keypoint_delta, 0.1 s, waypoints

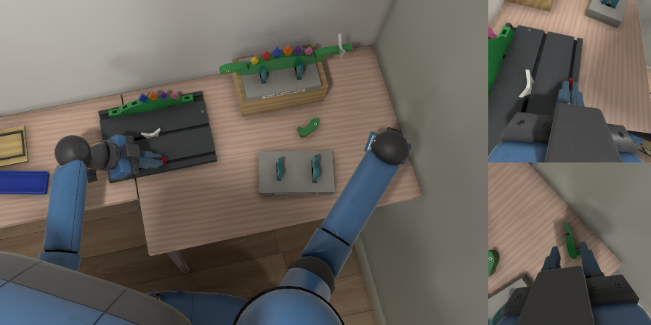R 359 1277 465, 22 91 35, 92 -9 -37, 40. L -208 1293 434, 69 71 15, 22 0 -98, 6. Base. Camera 1336, 1 95 32, 100 -1 0

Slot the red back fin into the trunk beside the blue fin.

R500500500 L495505499506493508508493497 B500500500
